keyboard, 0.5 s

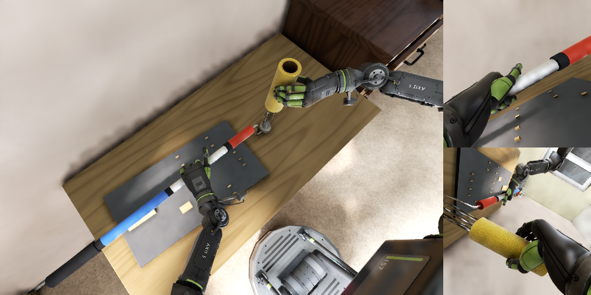R 182 575 432, -80 25 55, -56 6 -83, 54, tips 16 13 124, 21 83 125, 4 82 125, -12 81 121, -27 87 110. L -90 784 265, -20 72 66, 40 68 -62, 0, tips 64 -97 78, 21 -32 68, 5 -31 58, -11 -30 51, -28 -39 66. Base. Camera 1668, 0 92 38, 100 0 0

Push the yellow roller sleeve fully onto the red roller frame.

R> a2 f68 x14
